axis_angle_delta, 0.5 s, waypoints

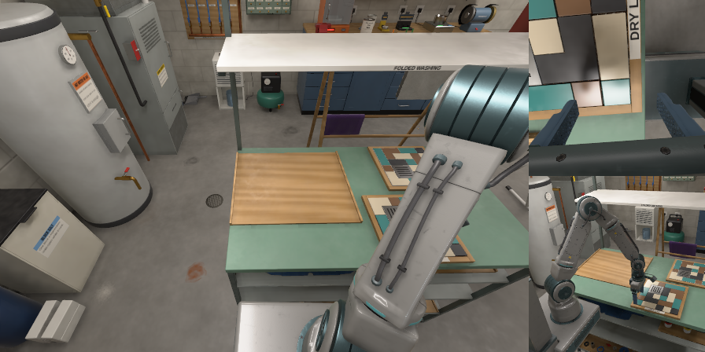R 342 -272 63, 0 0 -100, -100 -5 0, 92. Base. Camera 4 151 717, 69 1 -72, 2 -100 0

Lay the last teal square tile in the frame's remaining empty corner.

position: -2.6 -1.0 7.7; rotation: 0.36 0.83 -0.42 0.1; gripper: 11.0
base: 0.0 0.0 0.0
